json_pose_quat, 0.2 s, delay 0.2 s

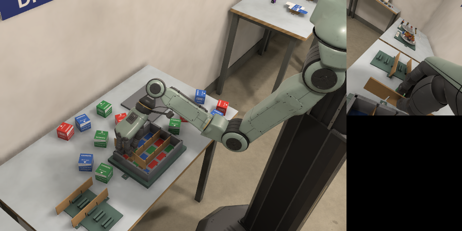R 474 -400 126, 9 5 -100, 99 10 9, 0, tips 19 47 149, 31 63 150, 8 65 149, -13 52 67. Base. Camera 987 362 1189, -50 -53 -69, -78 62 9
{"arm": {"position": [0.474, -0.400, 0.126], "rotation": [0.015, 0.670, 0.741, 0.047], "gripper": 0.000, "thumb": [0.019, 0.047, 0.149], "index": [0.031, 0.063, 0.150], "middle": [0.008, 0.065, 0.149], "ring": [-0.013, 0.052, 0.067]}, "base": [0.000, 0.000, 0.000]}

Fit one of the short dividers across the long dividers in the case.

{"arm": {"position": [0.424, -0.408, 0.121], "rotation": [0.006, 0.604, 0.796, 0.050], "thumb": [0.021, 0.063, 0.143], "index": [0.029, 0.055, 0.146], "middle": [0.007, 0.059, 0.147]}}
